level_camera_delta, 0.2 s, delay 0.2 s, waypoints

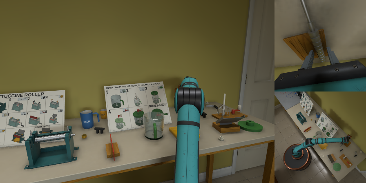R 350 438 1277, -13 94 31, -92 0 -39, 43. Base. Camera 472, -1 23 97, 100 3 0

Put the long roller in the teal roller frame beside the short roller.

R499507501500501500500
